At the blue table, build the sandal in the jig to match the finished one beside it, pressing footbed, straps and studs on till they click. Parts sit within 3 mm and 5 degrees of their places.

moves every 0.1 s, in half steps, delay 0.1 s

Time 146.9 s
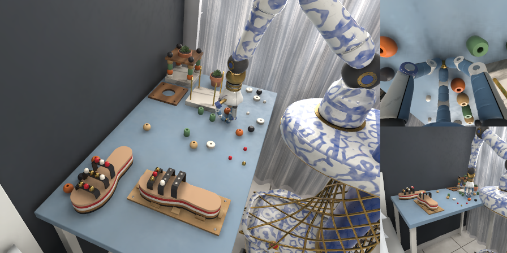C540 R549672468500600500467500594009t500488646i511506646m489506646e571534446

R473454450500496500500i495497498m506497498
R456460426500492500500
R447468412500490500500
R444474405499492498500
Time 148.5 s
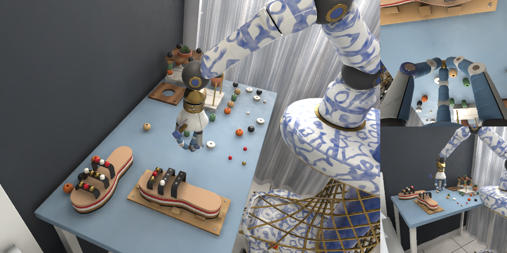C540 R509649403501600500448500585009t500488646i511506647m489506647e573536398

R443480407498490501500
R446486410500492500500
R453494417499492503500
R466506442499494503500t500503499i494498497m506497497
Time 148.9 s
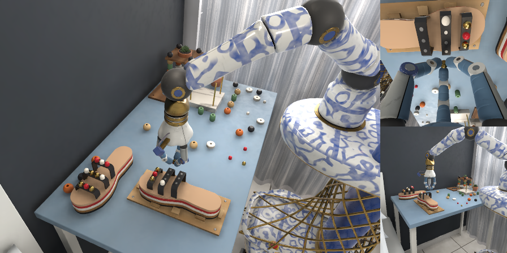C540 R496645381501600500442500581009t500488646i511506647m489506647e568546392

R481514468
R492512490
R497504497
hold
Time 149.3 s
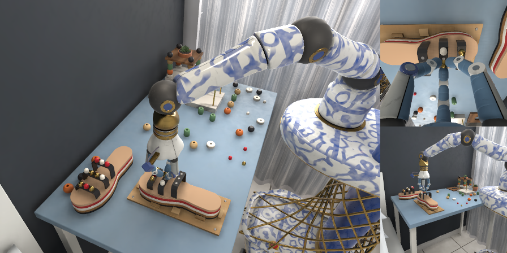C540 R491647372500600500440500580009t500488647i511506646m489506647e565554389

hold
R503506501
R503514501
R503516501
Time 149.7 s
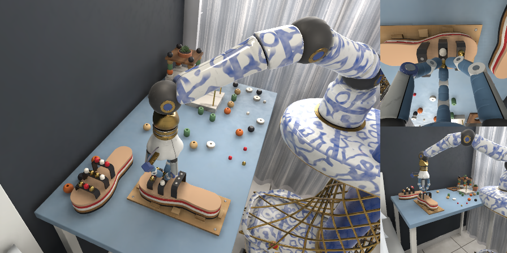C540 R491647372500600500440500580009t500488647i511506646m489506647e565554389

R500514500
R500510500
hold
hold
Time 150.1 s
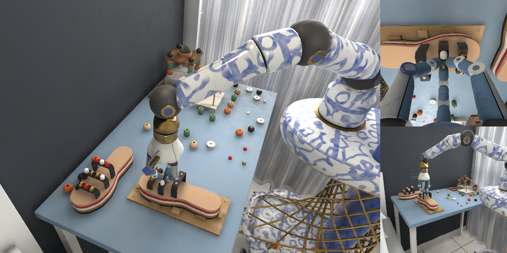C540 R492650372500600500440500580009t500488647i511506646m489506647e565555389

hold
R500496500t500513493i482491490m518490488
R500494500t500527483i467482473m533481471
R500494500t500537469i457476451m542476449
